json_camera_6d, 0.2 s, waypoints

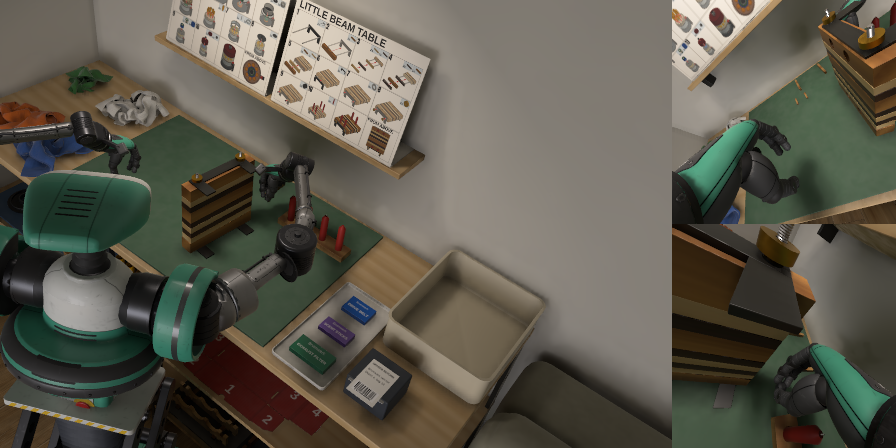R -201 -83 1998, -25 74 62, -40 -66 63, 6, tips 15 37 124, 24 57 125, 6 60 125, -10 43 56, -22 42 51. L -568 -139 1829, -14 73 67, -48 54 -69, 39, tips 15 -20 124, 24 -74 126, 6 -74 125, -10 -40 66, -22 -39 59. Base. Camera 2232, 14 -73 -67
{"right": {"position": [-0.201, -0.083, 1.998], "rotation": [-0.880, 0.091, -0.466, -0.404, -0.662, 0.632], "gripper": 0.006, "thumb": [0.015, 0.037, 0.124], "index": [0.024, 0.057, 0.125], "middle": [0.006, 0.060, 0.125], "ring": [-0.010, 0.043, 0.056], "little": [-0.022, 0.042, 0.051]}, "left": {"position": [-0.568, -0.139, 1.829], "rotation": [0.864, 0.421, -0.276, -0.484, 0.544, -0.686], "gripper": 0.039, "thumb": [0.015, -0.020, 0.124], "index": [0.024, -0.074, 0.126], "middle": [0.006, -0.074, 0.125], "ring": [-0.010, -0.040, 0.066], "little": [-0.022, -0.039, 0.059]}, "base": [0.000, 0.000, 0.000]}

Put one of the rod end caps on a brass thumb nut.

{"right": {"position": [-0.185, -0.171, 1.918], "rotation": [-0.939, -0.034, -0.341, -0.228, -0.682, 0.695], "gripper": 0.000, "thumb": [0.015, 0.047, 0.120], "index": [0.023, 0.052, 0.123], "middle": [0.006, 0.054, 0.123], "ring": [-0.010, 0.043, 0.056], "little": [-0.022, 0.042, 0.051]}, "left": {"position": [-0.568, -0.140, 1.830], "rotation": [0.866, 0.415, -0.280, -0.482, 0.540, -0.690], "gripper": 0.039, "thumb": [0.015, -0.020, 0.124], "index": [0.024, -0.074, 0.126], "middle": [0.006, -0.074, 0.125], "ring": [-0.010, -0.041, 0.066], "little": [-0.021, -0.040, 0.059]}, "base": [0.000, 0.000, 0.000]}
